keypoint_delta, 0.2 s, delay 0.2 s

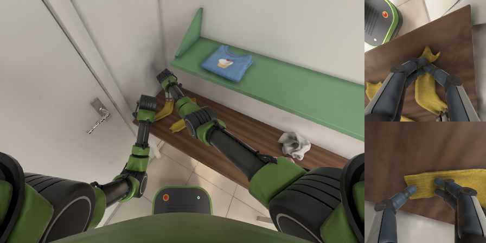R -85 712 638, 0 100 0, -5 0 -100, 35, tips 0 -27 146, 12 26 146, -12 25 147. L -192 709 453, 1 100 0, -53 0 85, 0, tips 0 6 146, 12 -4 147, -12 -5 148. Base. Camera 1531, 0 85 52, 100 0 0

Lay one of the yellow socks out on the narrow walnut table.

R499500493500500484501500516t500509500i500492500m500492500 L500500500t500475486i500520489m500521489 B500500500
